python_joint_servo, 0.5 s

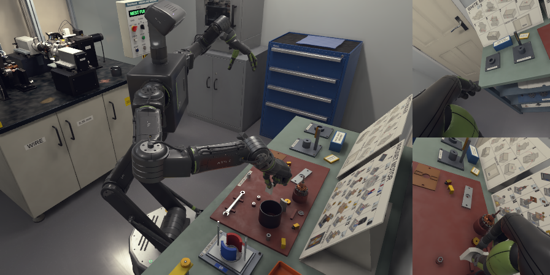R joints 85 75 -91 105 96 -47 -5, 476 -308 111, -5 8 -100, 84 55 0, 0, tips 15 39 124, 16 56 126, 6 45 65, -10 42 57, -22 41 52. L joints 83 82 -40 136 91 -98 52, 334 303 306, 0 0 -100, -100 0 0, 96, tips 15 12 123, 21 -106 124, 4 -106 125, -13 -107 122, -28 -104 102. Torso joints 435. Base. Camera 376 -1083 775, -13 84 -53, 99 15 -1
right.servo_j([1.487, 1.311, -1.597, 1.828, 1.669, -0.829, -0.094])
right.gripper.move(0.000)
right.move_thumb(0.015, 0.039, 0.124)
right.move_index(0.016, 0.056, 0.126)
right.move_middle(0.006, 0.045, 0.065)
right.move_ring(-0.010, 0.042, 0.057)
right.move_little(-0.022, 0.041, 0.052)
left.servo_j([1.449, 1.440, -0.703, 2.380, 1.585, -1.711, 0.901])
left.gripper.move(0.096)
left.move_thumb(0.015, 0.012, 0.123)
left.move_index(0.021, -0.106, 0.124)
left.move_middle(0.004, -0.106, 0.125)
left.move_ring(-0.013, -0.107, 0.122)
left.move_little(-0.028, -0.104, 0.102)
torso.move(0.435)
base.move(0.000, 0.000, 0.000)

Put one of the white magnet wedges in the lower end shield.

right.servo_j([1.512, 1.579, -1.552, 1.985, 1.426, -0.858, 0.371])
right.move_thumb(0.016, 0.047, 0.122)
right.move_index(0.018, 0.049, 0.123)
right.move_middle(0.006, 0.044, 0.065)
right.move_ring(-0.011, 0.042, 0.057)
right.move_little(-0.021, 0.041, 0.052)
left.servo_j([1.449, 1.439, -0.703, 2.379, 1.584, -1.710, 0.900])
